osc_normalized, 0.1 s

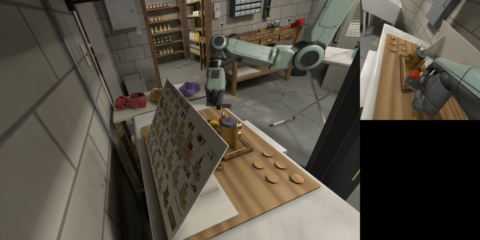R 502 107 110, 0 -1 -100, 11 99 0, 12, tips 23 34 129, 24 75 131, 8 54 76, -13 51 67. Base. Camera 499 752 476, 24 -80 -55, -97 -20 -13

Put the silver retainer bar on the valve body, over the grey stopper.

[-0.018, 0.068, 0.063, -0.010, 0.002, -0.112, 1.00, 0.000, 0.000, 0.000, 0.000, 0.000, 0.000, 0.000, 0.000, 0.000, 0.000, 0.000, 0.000, 0.000, 0.000, 0.000]
